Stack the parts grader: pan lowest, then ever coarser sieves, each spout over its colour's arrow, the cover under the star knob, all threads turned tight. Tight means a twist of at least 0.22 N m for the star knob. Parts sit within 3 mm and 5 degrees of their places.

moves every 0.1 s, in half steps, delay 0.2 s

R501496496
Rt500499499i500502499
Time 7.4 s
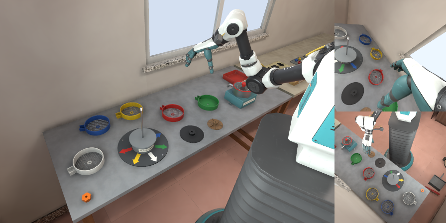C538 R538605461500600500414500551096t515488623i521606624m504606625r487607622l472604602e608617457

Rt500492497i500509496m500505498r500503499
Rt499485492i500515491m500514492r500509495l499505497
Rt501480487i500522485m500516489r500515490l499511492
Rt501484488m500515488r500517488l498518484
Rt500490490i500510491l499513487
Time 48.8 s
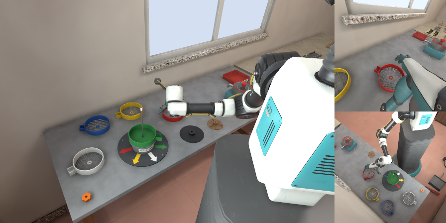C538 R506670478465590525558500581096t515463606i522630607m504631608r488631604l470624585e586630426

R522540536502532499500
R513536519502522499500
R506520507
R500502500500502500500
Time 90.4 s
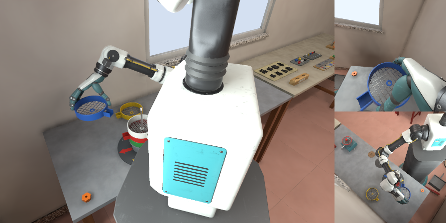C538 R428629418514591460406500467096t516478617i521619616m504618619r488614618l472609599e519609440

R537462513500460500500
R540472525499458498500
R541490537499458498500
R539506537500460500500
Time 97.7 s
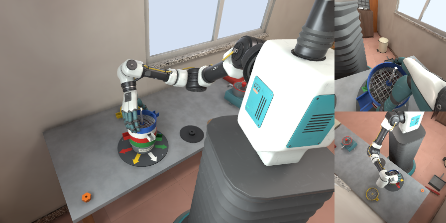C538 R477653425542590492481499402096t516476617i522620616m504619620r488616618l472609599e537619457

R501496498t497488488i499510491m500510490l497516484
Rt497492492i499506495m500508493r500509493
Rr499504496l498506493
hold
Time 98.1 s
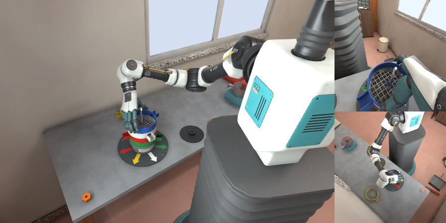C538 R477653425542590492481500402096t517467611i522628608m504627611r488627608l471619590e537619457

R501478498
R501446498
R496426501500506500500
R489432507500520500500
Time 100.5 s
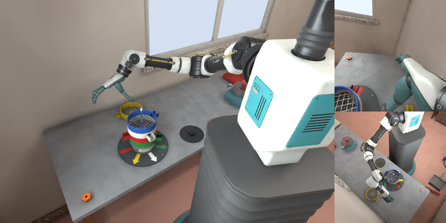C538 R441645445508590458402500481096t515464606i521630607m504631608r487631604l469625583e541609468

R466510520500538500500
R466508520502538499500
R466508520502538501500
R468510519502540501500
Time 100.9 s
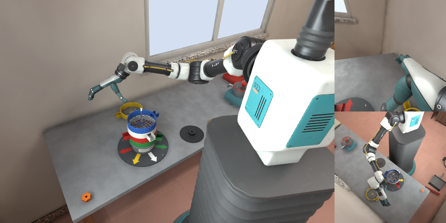C538 R432648450495590457401500512096t515464606i521630607m504631608r487631604l469625583e538616462

R468510519500538500500
R468510519500538500500
R466510520500538500500
R468510519502540499500
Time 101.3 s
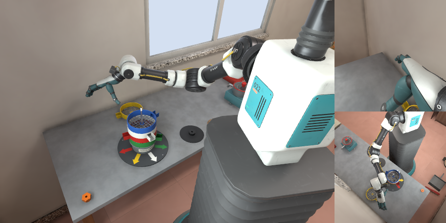C538 R425651455484590460407500538096t515464606i521630607m504631608r487631604l469625583e534621454

R475506513502532499500
R487502506
R498498501
hold
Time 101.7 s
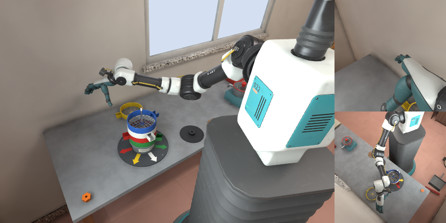C538 R418653458476591465418501558096t515464606i521630607m504631608r487631604l469625583e529624447

hold
hold
B500500499
B498502489
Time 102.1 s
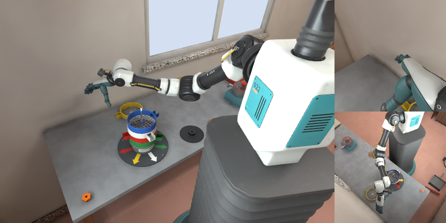C538 R418653459475591466419500559096t515464606i521630607m504631608r487631604l469625583e529624446

B496506472
B494511455
R507492496501500502500 B492513444
B491514439
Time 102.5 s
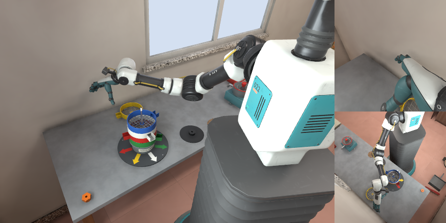C538 R427654468473591467424501565096t515464606i521630607m504631608r487631604l469625583e537624448

B492513444
B494511455
B496506474
hold
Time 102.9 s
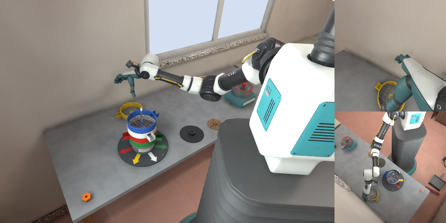C538 R452653485468590472435500576096t515464606i521630607m504631608r487631604l469625583e556624448

hold
hold
hold
hold
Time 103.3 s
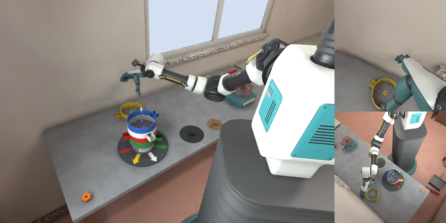C538 R453654487467591473436500577096t515464606i521630607m504631608r487631604l469625583e558624448

hold
hold
hold
hold
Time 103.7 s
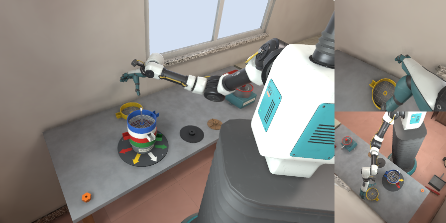C538 R453653487467591473436500577096t515464606i521630607m504631608r487631604l469625583e558624448

R502526499
R502558499
R502586499
R502592499
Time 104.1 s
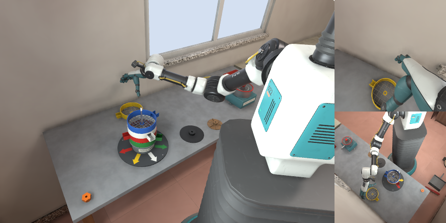C538 R453657487467591473436500577096t515464606i521630607m504631608r487631604l469625583e558624447

R502590499500502500500
R502572499
R502540499
hold
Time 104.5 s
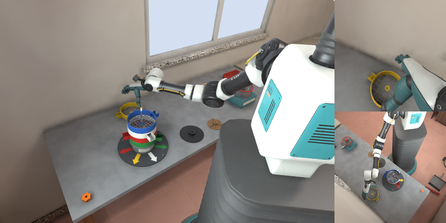C538 R453677487467591473437501577096t515464606i521630607m504631608r487631604l469625583e555628441

hold
hold
hold
R501526498
R501554498
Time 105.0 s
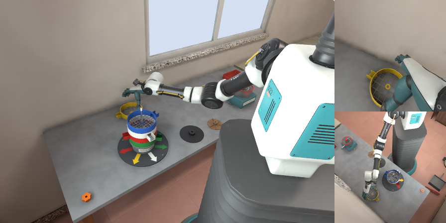C538 R453679487467591473437500577096t515464606i521630607m504631608r487631604l469625583e555628440

R503562495
R501542498
R501522498
hold
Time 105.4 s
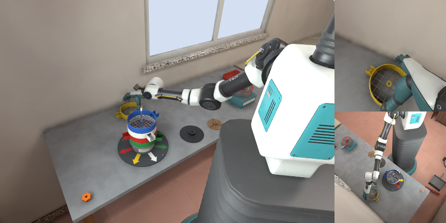C538 R454688487467591473437500577096t515464606i521630607m504631608r487631604l469625583e551628438

hold
hold
Rt500504505i500495505m500494505r500495505l501496505
hold
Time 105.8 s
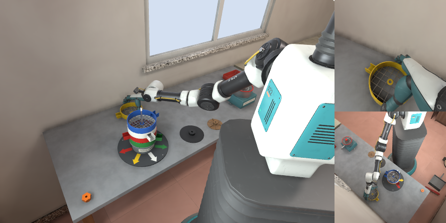C538 R453691487467591473437500577096t515464606i521630607m504631608r487631604l469625583e550628437

Rt500504504i500494505m500494505r500495504l502496505
Rt500503503i500493505m500494504r500494504l502495505
Rt500503502i500493505m500495504r500494504l501495505
Rt500503502i500499501m500495504l501496504
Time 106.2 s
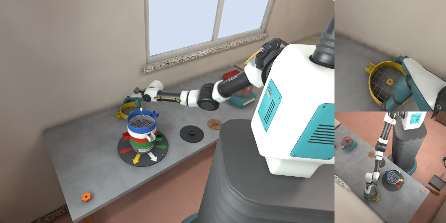C538 R453691487467591473437500578096t515468611i521623613m504623614r488625610l471620589e550628437

Rt500503502i500501499m500495504r500496503l500497503
R503496497t500504502m500495503r500496503l500496504
Rt500501501i500498501m500499500r500494504l500495504
Rt500503501i500495503m499498500
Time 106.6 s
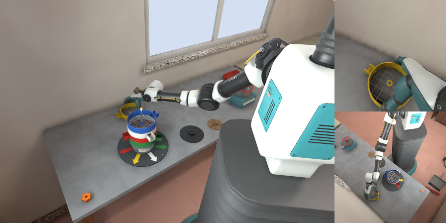C538 R453691487467591473437500578096t515472614i521622614m505619619r488619614l472615594e550628437

Rt500507504i500492504m499496501
Rt500511505i500492503m500494501r500499500
Ri500493503r500499501
Rt499512505i500491505m500492503l500497502
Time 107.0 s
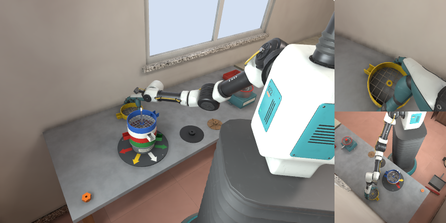C538 R454691487467591473437500578096t516474615i521618616m504618618r487615616l472611597e550628437

Rr500498501
Ri499490505r500496501
Rt498509503
R501492498
R501462498
R501428498500498500500
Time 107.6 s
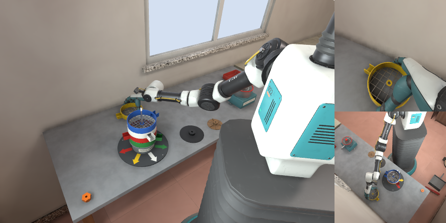C538 R454691487467591473437500578096t516477617i521619616m504618619r487615616l472608599e550628437

R498398492500488500500t497507502i499489504m501490502r501497501
R498388484500476500500
R492386469500468500500
R491392457500466500500
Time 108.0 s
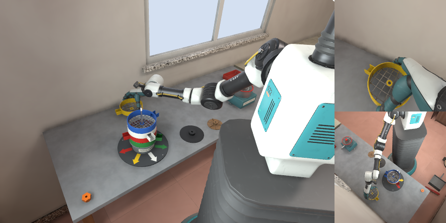C538 R454680487468591472435500576096t516478617i521619616m504618619r487615616l472608599e555628440

R486396442500464500500t496506502i499489505m502490503
R488402433500464500500
R488410423500464500500
R490418416498464501500
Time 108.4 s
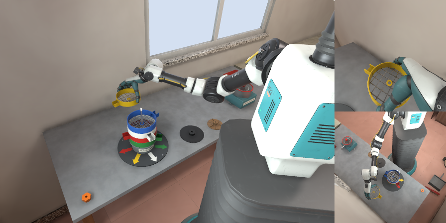C538 R452657477476591466418500557096t515478617i521619616m504618619r487615616l472608599e556624447

R492428407498464501500t497505501r501496502
R494432400498464501500
R495440398500464500500
R495446396500462500500r501494502
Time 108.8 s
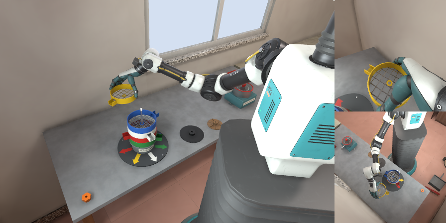C538 R450643463484591461407500538096t515478617i521619616m504618619r487615616l472608599e554623447

R496448400500464500500
R497448405500466500500
R499450418498468501500
R499456434498474501500
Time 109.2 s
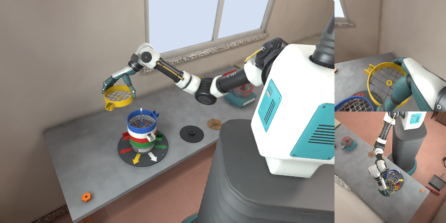C538 R449633443494591459401500514096t515478617i521619616m504618619r488615617l472608599e546623441

R498472463500486500500
R500486485500494500500
R501494498
hold
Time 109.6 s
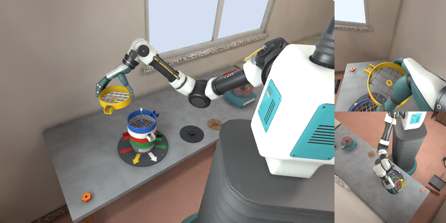C538 R449625429502591458400500496096t515478617i521619616m504618619r488615617l472608599e539622435

Rt498504502i498488505
B497503498
B490510490
B480520480
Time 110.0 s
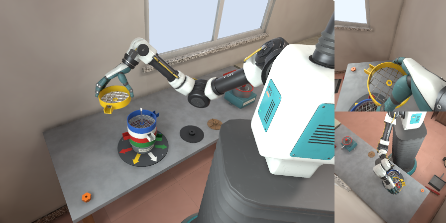C538 R449625429502591458400500495096t515478617i521619616m504618619r488615617l472608599e539622435

B472529473
B468533470
B469532470
B474526474
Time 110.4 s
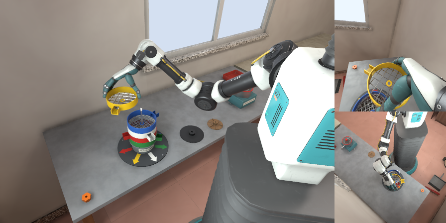C538 R462625427499591458400500501096t515476617i521618617m504617620r488614617l472608599e555623425

B483517483
B493507493
hold
hold
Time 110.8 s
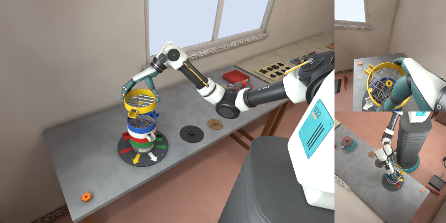C538 R477624423496591458400499508096t516476617i521618617m504617620r488614617l472608599e566622418

hold
hold
hold
hold
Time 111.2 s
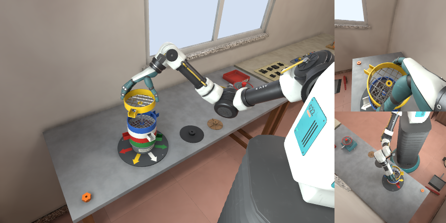C538 R475625425497590457400500508096t516476617i521618617m504617620r488614617l472608599e566622418

hold
Rt497507502i498490504r501495502
hold
hold
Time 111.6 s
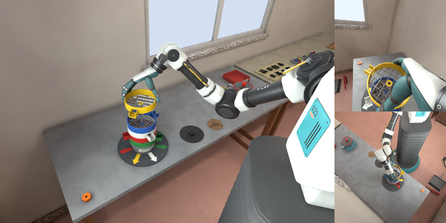C538 R476625424496591458400500508096t516476617i521618617m504617620r488614617l472608599e566622418

R502506499500498500500m502491502r500494503
R502516501
R502514501500498500500r501493503
R502502499r501492503
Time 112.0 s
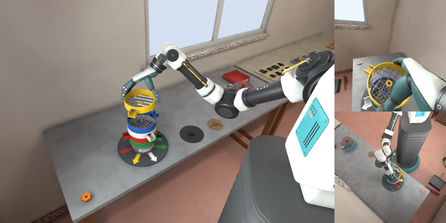C538 R476625424497591458400500507096t516477617i521618617m504617620r488614618l472608599e566622418

hold
hold
R503504497502500499500
R504514499502498499500
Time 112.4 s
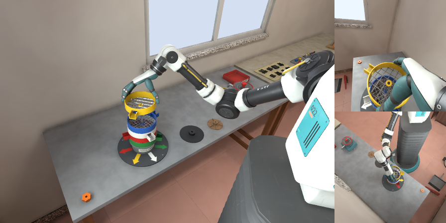C538 R476628425497590457400500507096t516477617i521618617m505617620r488613618l472608599e566623418

R504518499
R501516498
R501508498
hold
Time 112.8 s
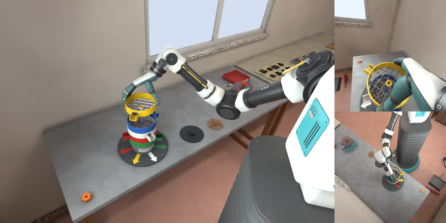C538 R476630425498591458400500506096t516477617i521618617m505617620r488613618l472608599e567624418

R501496498
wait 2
R501524498
R501552498t495506501i499489504m502490502r501492503
R501562496
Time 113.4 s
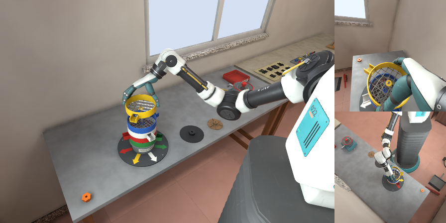C538 R476632425498591458400500506096t516477617i521618617m505617620r488613618l472608599e568624417

R501548496
R501532496
R501522498
hold
